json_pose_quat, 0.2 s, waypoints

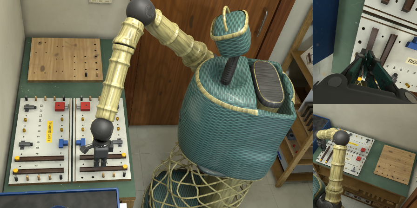R 541 261 88, 0 0 -100, 15 -99 0, 4. Base. Camera 479 1203 1472, -9 -69 -72, -99 -1 14
{"arm": {"position": [0.541, 0.261, 0.088], "rotation": [0.001, 0.997, 0.074, 0.001], "gripper": 0.004}, "base": [0.000, 0.000, 0.000]}

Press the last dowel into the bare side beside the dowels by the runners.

{"arm": {"position": [0.550, 0.207, 0.091], "rotation": [0.001, 0.997, 0.079, 0.001], "gripper": 0.027}}
